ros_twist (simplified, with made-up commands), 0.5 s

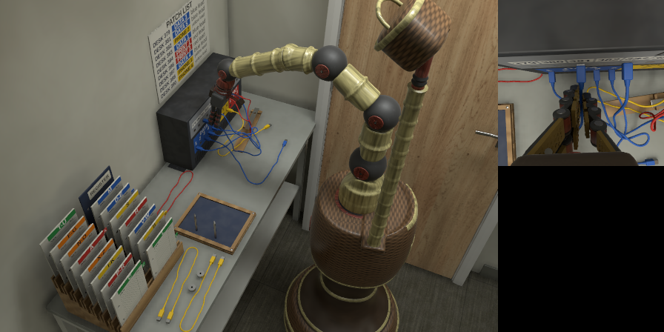R 641 -202 1004, 25 -5 -97, -21 -98 0, 3. Camera 166 1292 2308, 15 -69 -71, -98 -22 0

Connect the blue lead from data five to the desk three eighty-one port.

twist: {linear: {x: 0.010, y: -0.004, z: 0.002}, angular: {x: 0.00, y: 0.00, z: 0.00}}
gripper: {position: 0.000}
